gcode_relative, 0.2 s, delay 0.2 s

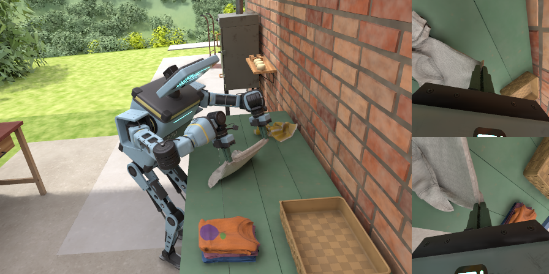R 506 -108 959, 32 -8 -95, 92 -24 33, 3. L 575 169 964, 32 -6 -94, 92 -23 33, 3. Base. Camera 1140 -1188 1717, -51 73 -45, 84 53 -9

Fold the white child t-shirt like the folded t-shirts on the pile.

T1 G91 G1 X4.6 Y-4.0 Z31.9 A-1.3 B-4.7 C0.9 S0.0
T2 G91 G1 X0.6 Y-2.4 Z30.8 A-1.3 B-4.7 C0.9 S0.0
